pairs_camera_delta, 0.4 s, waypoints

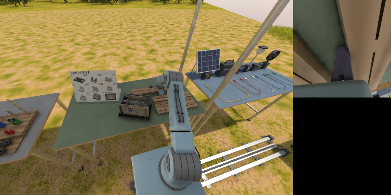R 131 -55 1050, -2 56 83, -19 -82 55, 0. Base. Camera 742, 0 -69 -72

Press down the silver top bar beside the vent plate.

position x=-7 y=-26 z=+24 rotation rx=+0.7 ry=+0.0 rz=+0.0 grip=+1 | base forward=+0 left=+0 turn_left=+0.0
